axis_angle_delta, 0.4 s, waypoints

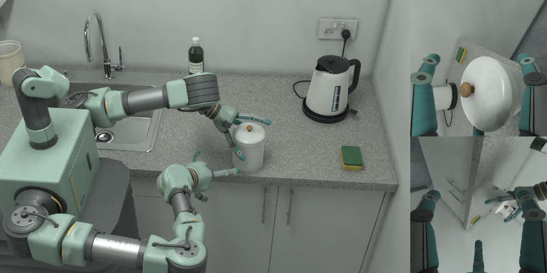R 432 189 1052, 37 72 -59, 27 52 81, 142, tips 0 -83 146, 72 42 147, -71 41 147. L 552 392 1038, 84 -15 -52, -41 -81 -43, 142, tips 0 83 146, 72 -42 146, -72 -42 146. Camera 530 -903 2174, -8 75 -66, 100 9 -2

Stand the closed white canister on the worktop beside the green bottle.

right position: 0.0 0.0 0.0; thumb: 0.0 -0.1 0.0; index: 0.0 0.0 0.0; middle: 0.0 0.0 0.0
left position: -0.1 0.0 0.0; rotation: 0.86 0.02 0.51 0.1; gripper: 12.4; thumb: 0.0 -1.3 0.1; index: -1.1 0.7 0.0; middle: 1.2 0.7 0.1
